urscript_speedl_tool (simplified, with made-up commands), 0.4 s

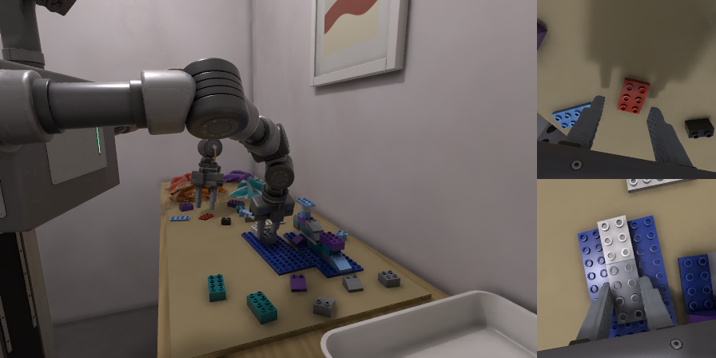R -7 318 779, -16 92 35, 91 0 42, 30. L -228 305 1003, -9 98 -18, 90 0 -44, 49. Base. Camera 361, 0 20 98, 100 1 0

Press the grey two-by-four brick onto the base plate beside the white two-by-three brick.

right: speedl(in_tool([-0.012, 0.002, 0.032, 0.00, -0.01, 0.02]), a=5)
right: rq_move(255)
left: speedl(in_tool([0.000, 0.000, 0.000, 0.00, 0.00, 0.00]), a=5)
left: rq_move(140)
set_base([0.000, 0.000, 0.000])
